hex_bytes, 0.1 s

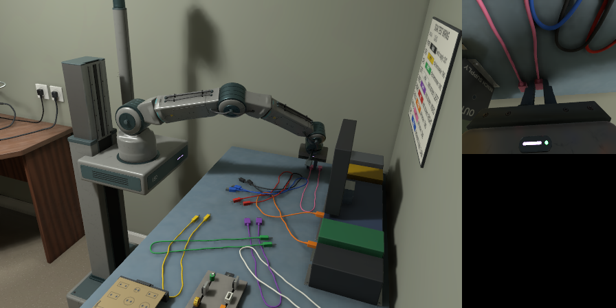R 365 692 1372, 14 87 48, -96 -1 30, 16. Base. Camera 710, 1 43 90, 100 -3 0

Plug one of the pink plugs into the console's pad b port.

7D47FE75481C7FB831FFF800800800
